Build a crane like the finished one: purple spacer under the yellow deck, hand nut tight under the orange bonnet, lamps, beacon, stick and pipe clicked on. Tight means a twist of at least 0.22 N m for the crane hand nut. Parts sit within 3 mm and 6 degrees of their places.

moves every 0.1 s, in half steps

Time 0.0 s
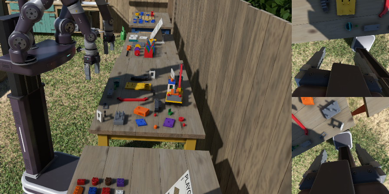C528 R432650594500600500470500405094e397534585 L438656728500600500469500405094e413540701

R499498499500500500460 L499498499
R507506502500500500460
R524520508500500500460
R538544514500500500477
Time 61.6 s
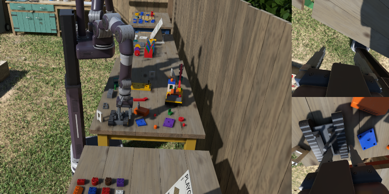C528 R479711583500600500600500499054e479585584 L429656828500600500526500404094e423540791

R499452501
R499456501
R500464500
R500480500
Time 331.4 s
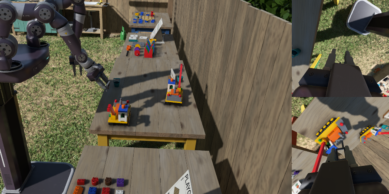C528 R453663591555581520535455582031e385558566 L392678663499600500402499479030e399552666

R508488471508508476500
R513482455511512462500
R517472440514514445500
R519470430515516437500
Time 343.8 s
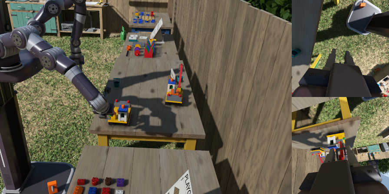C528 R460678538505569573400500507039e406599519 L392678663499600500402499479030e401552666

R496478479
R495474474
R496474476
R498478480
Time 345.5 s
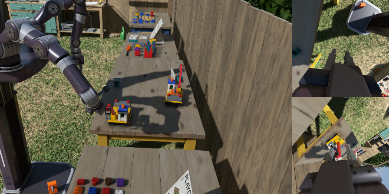C528 R447670532500572569417462540039e401583516 L392678663499600500402499479030e401552666

R422502508494540549539
R418504509494540549500
R416506510494540549500
R412508512493540548500
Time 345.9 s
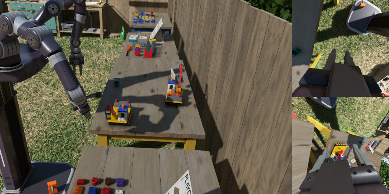C528 R430671534495574567452439564078e396574516 L392678663499600500402499479030e401552666

R411510510493540548500
R409512512493540548500
R409514512492540546500
R409518512492540546500
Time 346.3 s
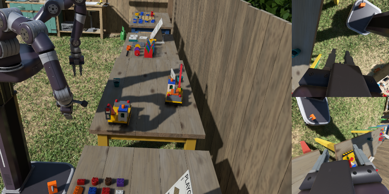C528 R411674536489575565498435576078e391569516 L392678663499600500402499479030e401552666

R409520512492540546500e479498492
R409522512490542548500e476504492
R413522510492542546500
R416528510492542546500
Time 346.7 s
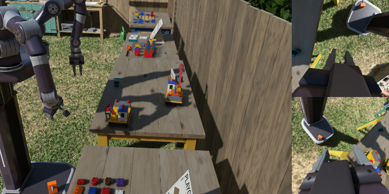C528 R391679538484575565544447573078e385570513 L392678663499600500402499479030e401552666

R422534510490542545500
R425538511490542545500
R429544509490542545500
R439556508490538545500
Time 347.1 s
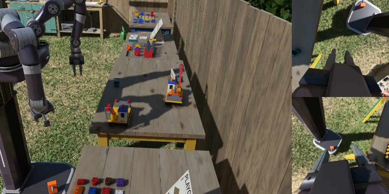C528 R375687541480573566579473554078e383577507 L392678663499600500402499479030e401552666

R453562506490530542500
R466554505491522534500
R477540502492516524500
R486520502495508513500
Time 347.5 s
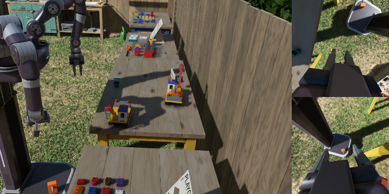C528 R368699542473570566592498539078e383589503 L392678662499600500402499479030e401552666

hold
R497500500499500499500
hold
hold
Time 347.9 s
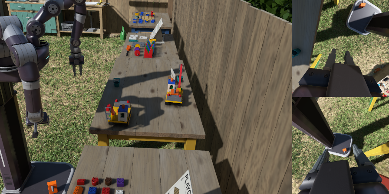C528 R367700542473571566593500538078e383590503 L392678663499600500402499479030e401552666

R500502500 L499502501
R499508501e499510501 L499508501e500510500
R499514501e497516503 L497516500e499516499
R499520501e499522501 L497520500e499522499
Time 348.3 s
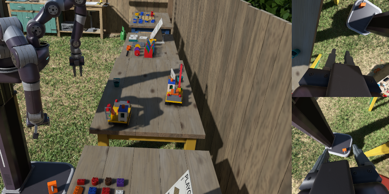C528 R367702542473571566593500538078e383592503 L392681663499600500402499479030e401554666

R499526501e500528500 L499526501e499526499
R497532500e500534500 L499532501e500534500
R497538500e499540499 L497538500e500540500
R499544501e500546500 L497544500e503546500
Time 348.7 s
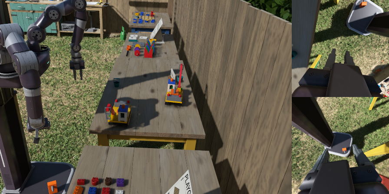C528 R367710542473571566592500538078e383600503 L392688663499600500402499479030e401562666

R499548501e500550500 L499550501e504552502
R497550500e501552499 L499550501e504552502
R499548499e500548497 L497546500e503548500
R500540500e500542500 L497540500e499542499
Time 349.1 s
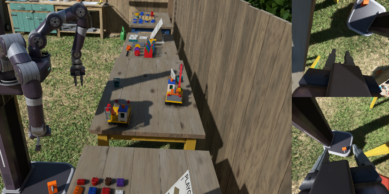C528 R367721542473571566592500538078e383611503 L392699663499600500402499479030e402573667

R499540501e499542501 L497542500e499542499
R497540503e500544500 L499540501e500542500
R499538501e500540500 L499536501e500538500
R499534499e500536500 L499536501e500536500
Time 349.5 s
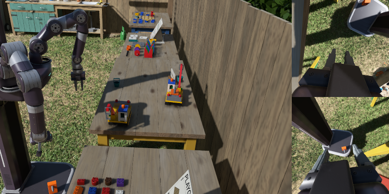C528 R367730542473571566592500538078e383620503 L392708663499600500402499479030e402582667

R497538500e499540499 L497538500e500540500
R499538501e500540500 L497538500e500540500
R499536501e500540500 L497538500e499538499
R497540500e500542500 L499540501e500540500
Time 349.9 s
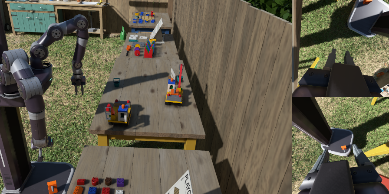C528 R367739542473571566592500538078e383629503 L392717663499600500402499479030e402591667

R497540500e500542500 L499540501e500540500
R499538501e500540500 L499538501e499538499
R500540500e500542500 L497540500e500542500
R500540500e500542500 L497540500e501542499
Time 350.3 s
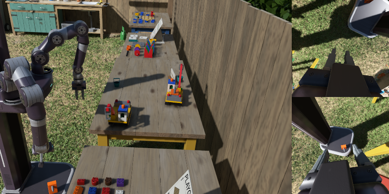C528 R367748542473571566592500538078e383638503 L392726663499600500402499479030e402600667

R499538501e500540500 L499538501e500540500
R497538500e500540500 L499536501e500538500
R497538500e499540499 L499536499e501538499
R499536501e500538500 L499538499e501540499
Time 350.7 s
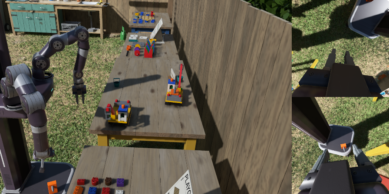C528 R367757542473571566592500538078e383647503 L392735663499600500402499479030e402609667

R499536501e500538500 L499538501e500540500
R499536501e500538500 L499536501e499538501
R497536500e500538500 L499536501e500538500
R499536499e500538500 L497536500e500536500
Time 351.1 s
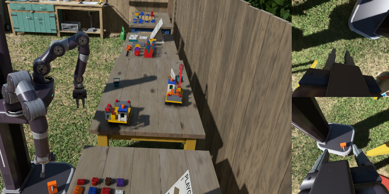C528 R367765542473571566592500538078e383655503 L392743663499600500402499479030e402617667

R500536500e500538500 L497534500e499536499
R499534501e499536501 L499534501e499534499
R499536501e500538500 L499538501e500538500
R500538500e500540500 L499540501e500540500
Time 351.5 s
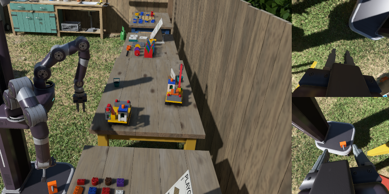C528 R367773542473571566592500538078e383664503 L392752663499600500402499479030e402626667

R500538500e500540500 L499538499e500540500
R497536500e499538499 L499536499e501538499
R497536500e499538499 L499536501e500538500
R499538501e500540500 L499538501e500538500
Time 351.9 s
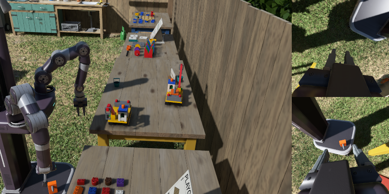C528 R367782542473571566593500538078e383672503 L392760663499600500402499479030e402634667

R499538501e500540500 L499536501e500538500
R500536500e500538500 L499536501e500536500
R500534500e500536500 L497536500e500536500
R499536501e500538500 L499536499e500538500
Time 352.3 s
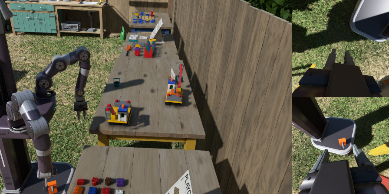C528 R367790542473571566592500538078e383681503 L392769663499600500402499479030e402643667

R497534500e499536499 L500534500e499536499
R499532499e497534500 L499532501e497532500
R500528500e499530501 L499528501e496528498
R499522501e500524500 L499522501e494522497
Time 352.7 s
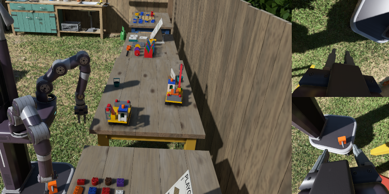C528 R367798542473571566593500538078e383688503 L392776663499600500402499479030e401650667

R500514500e500516500 L500514500e497516497
R500508500e500510500 L499508499e500510500
hold
hold
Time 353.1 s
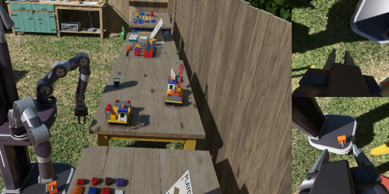C528 R367800542473571566592500538078e383690503 L392778662499600500402499479030e401652666

R496522507 L499500501
R495548515
R497568520500498500500
R497578523
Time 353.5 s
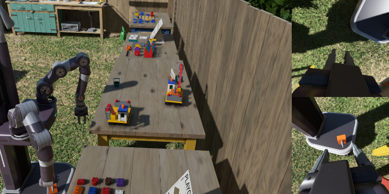C528 R367809545472570566592500539078e385700504 L392778663499600500402499479030e401652666

R494580528
R491578531499498499500
R488568534
R486556535
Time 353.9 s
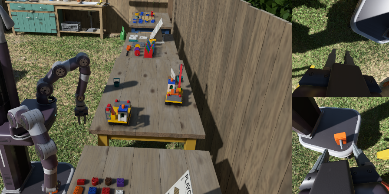C528 R365826551471570565592500540078e386717510 L392778663499600500402499479030e401652666

R485542534
R486532529
R492518515
hold
